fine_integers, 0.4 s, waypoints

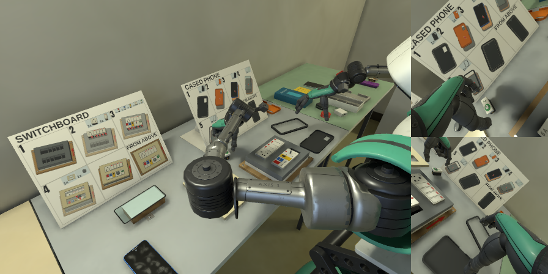R 470 -248 124, 0 0 -100, 94 34 0, 96, tips 15 -12 123, 21 106 124, 4 106 125, -13 107 122, -28 104 102. L 580 113 78, -1 -2 -100, -98 18 1, 44, tips 15 -7 125, 15 -88 126, 6 -44 74, -10 -40 66, -21 -40 60. Camera 17 612 633, 67 -47 -58, -59 -81 -2
47005,-24751,12431,-17982,-25720,-21,9600,1504,-1210,12305,2110,10571,12422,396,10639,12530,-1254,10679,12159,-2816,10444,10218,58025,11281,7838,20054,-23943,64,4446,1522,-660,12458,1520,-8839,12554,582,-4374,7406,-971,-4021,6581,-2126,-3961,5971

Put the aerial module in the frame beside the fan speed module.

46968,-24760,12436,-17977,-25720,-30,9600,1492,-1200,12307,2113,10562,12425,393,10631,12533,-1256,10666,12164,-2815,10434,10224,58850,11818,6197,21255,-23033,-14,4739,1518,-428,12454,1435,-8939,12553,580,-4373,7396,-970,-4025,6563,-2126,-3861,5971
